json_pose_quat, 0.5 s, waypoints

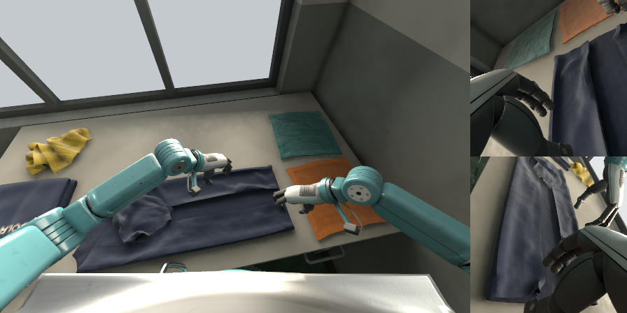R 324 -174 827, 0 0 -100, 31 95 0, 52, tips 15 13 125, 21 80 126, 4 81 125. L 430 59 833, 0 0 -100, -63 78 0, 52, tips 15 -13 124, 21 -80 125, 4 -81 125. Base. Head 0 55. Camera 130 0 1383, 57 0 -82, 0 -100 0
{"right": {"position": [0.324, -0.174, 0.827], "rotation": [0.002, -0.156, -0.988, 0.000], "gripper": 0.052, "thumb": [0.015, 0.013, 0.125], "index": [0.021, 0.080, 0.126], "middle": [0.004, 0.081, 0.125]}, "left": {"position": [0.430, 0.059, 0.833], "rotation": [0.001, 0.334, -0.943, -0.001], "gripper": 0.052, "thumb": [0.015, -0.013, 0.124], "index": [0.021, -0.080, 0.125], "middle": [0.004, -0.081, 0.125]}, "base": [0.000, 0.000, 0.000], "head": [0.001, 0.959]}

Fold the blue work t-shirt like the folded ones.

{"right": {"position": [0.318, -0.166, 0.821], "rotation": [0.001, -0.092, -0.996, 0.000], "gripper": 0.041, "thumb": [0.015, 0.020, 0.124], "index": [0.021, 0.075, 0.126], "middle": [0.004, 0.076, 0.125]}, "left": {"position": [0.442, 0.016, 0.825], "rotation": [0.000, 0.276, -0.961, 0.000], "gripper": 0.045, "thumb": [0.015, -0.018, 0.124], "index": [0.021, -0.077, 0.125], "middle": [0.004, -0.077, 0.125]}, "head": [0.003, 0.957]}
